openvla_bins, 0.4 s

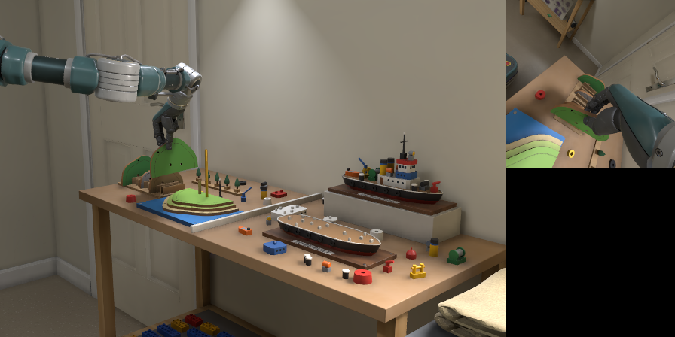R -255 -68 1822, 9 97 23, -70 -10 71, 1, tips 15 40 124, 23 56 125, 6 56 125, -10 41 58, -21 41 53. Base. Camera 1279, 0 -98 -21

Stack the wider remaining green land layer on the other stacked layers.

135 97 71 126 105 75 0 128 128 128 128 128 128 128 128 128 128 129 127 128 129 127 128 128 128
